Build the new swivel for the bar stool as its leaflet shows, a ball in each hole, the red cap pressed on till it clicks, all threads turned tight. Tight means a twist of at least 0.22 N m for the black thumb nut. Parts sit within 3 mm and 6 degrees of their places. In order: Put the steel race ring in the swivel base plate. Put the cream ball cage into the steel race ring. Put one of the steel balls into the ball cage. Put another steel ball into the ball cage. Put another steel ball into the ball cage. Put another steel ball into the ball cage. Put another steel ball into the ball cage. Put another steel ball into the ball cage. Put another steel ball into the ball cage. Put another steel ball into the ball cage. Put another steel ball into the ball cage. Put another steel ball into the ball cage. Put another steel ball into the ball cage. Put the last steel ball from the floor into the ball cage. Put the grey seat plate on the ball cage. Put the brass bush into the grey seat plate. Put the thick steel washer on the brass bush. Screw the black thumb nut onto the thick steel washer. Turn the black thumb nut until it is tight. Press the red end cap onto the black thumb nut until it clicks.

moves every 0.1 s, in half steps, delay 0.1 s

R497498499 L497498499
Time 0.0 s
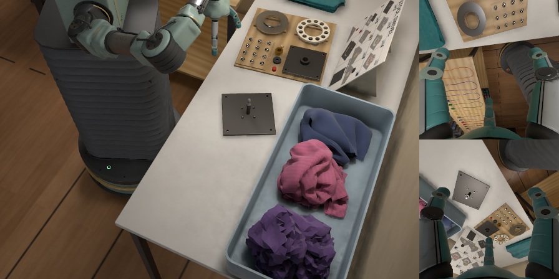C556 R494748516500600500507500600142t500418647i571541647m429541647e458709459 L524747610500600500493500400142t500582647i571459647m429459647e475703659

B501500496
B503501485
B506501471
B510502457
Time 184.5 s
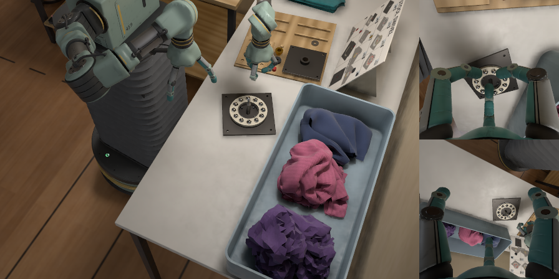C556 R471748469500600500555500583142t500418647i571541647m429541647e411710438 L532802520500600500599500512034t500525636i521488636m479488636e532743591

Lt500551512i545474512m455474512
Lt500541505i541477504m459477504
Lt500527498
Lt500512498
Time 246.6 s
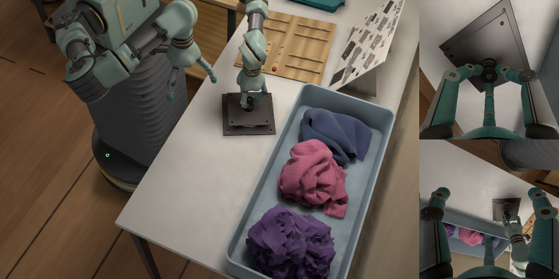C556 R471748469500600500556500583142t500418647i571541647m429541647e411710438 L523810497500600500598500480027t500521647i518489646m480490646e524743567

L498498504500628500500t499491496m513505495
L498498504500628500500
L498498504500628500500
L498498504500628500500
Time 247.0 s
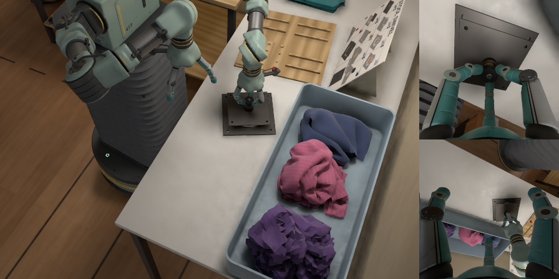C556 R471748469500600500556500583142t500418647i571541647m429541647e411710438 L523810496500600500556500417027t500522646i519490646m481490646e524739567

L498498504500628500500
L498500504500628500500
L498498504502628499500
L499498506502628499500
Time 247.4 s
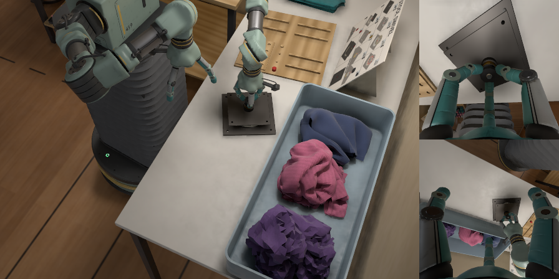C556 R471748469500600500556500583142t500418647i571541647m429541647e411710438 L523810496500600500482500402027t500522646i519490646m481490646e523736566

L499498506500628500500
L499498506500628500500
L499498506500628500500
L499498506500628500500
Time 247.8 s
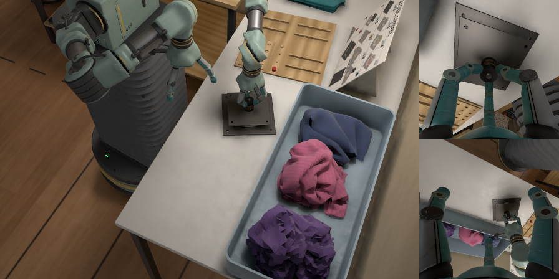C556 R471748469500600500555500583142t500418647i571541647m429541647e411710438 L523810496500600500418500443027t500522646i520490646m482489646e523734565

L501498504500628500500
L501498504500628500500
L499498503500630500500
L499498503500626500500
